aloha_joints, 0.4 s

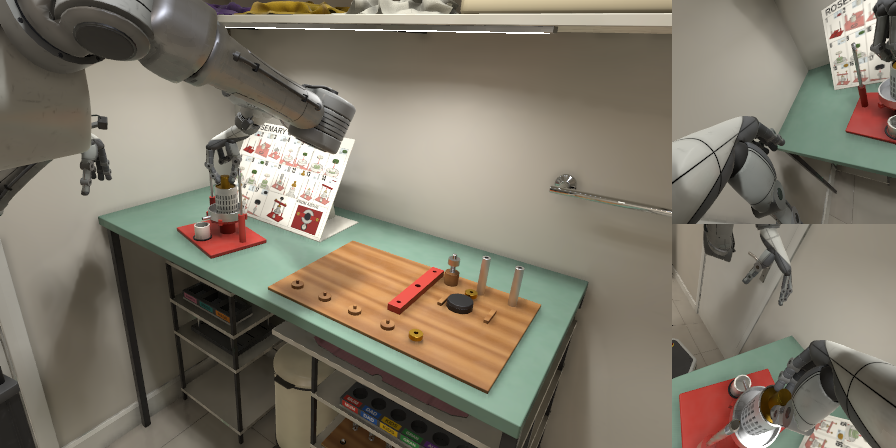R joints 57 29 -59 93 86 -66 -39, 590 28 1020, 0 0 -100, -21 98 0, 20, tips 15 31 134, 25 65 135, 7 69 135, -11 46 60. L joints -7 14 -36 144 -30 -114 55, 370 237 1032, 0 0 -100, -82 -57 0, 104, tips 9 10 133, 25 -112 135, 6 -113 135, -11 -113 131. Torso joints 904. Base. Camera -316 -718 1370, 84 38 -38, 43 -90 3
[-0.114, 0.236, -0.628, 2.509, -0.531, -1.994, 0.955, 1.00, 0.009, 0.010, 0.133, 0.025, -0.112, 0.135, 0.006, -0.113, 0.135, -0.011, -0.113, 0.131, 0.993, 0.515, -1.030, 1.630, 1.500, -1.145, -0.678, 0.20, 0.015, 0.031, 0.134, 0.025, 0.065, 0.135, 0.007, 0.069, 0.135, -0.011, 0.046, 0.060, 0.904, 0.000, 0.000, 0.000]

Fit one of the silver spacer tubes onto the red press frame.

[-0.113, 0.236, -0.628, 2.509, -0.531, -1.994, 0.955, 1.00, 0.009, 0.010, 0.133, 0.025, -0.112, 0.135, 0.006, -0.113, 0.135, -0.011, -0.113, 0.131, 0.994, 0.515, -1.030, 1.630, 1.500, -1.145, -0.678, 0.32, 0.014, 0.026, 0.134, 0.025, 0.075, 0.135, 0.007, 0.076, 0.135, -0.011, 0.044, 0.070, 0.904, 0.000, 0.000, 0.000]
